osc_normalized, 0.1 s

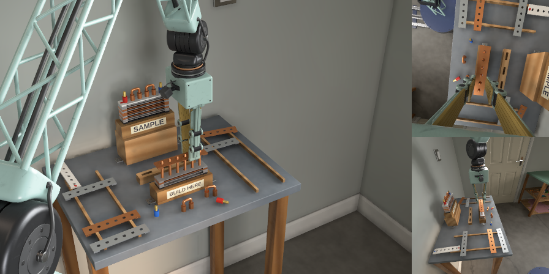R 554 -577 938, -1 1 -100, 100 0 -1, 31. Base. Camera -597 18 1795, 74 -41 -53, -49 -87 -1

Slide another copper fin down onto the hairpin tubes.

[-0.001, 0.003, -0.070, 0.000, 0.000, 0.000, 0.75, 0.000, 0.000, 0.000]
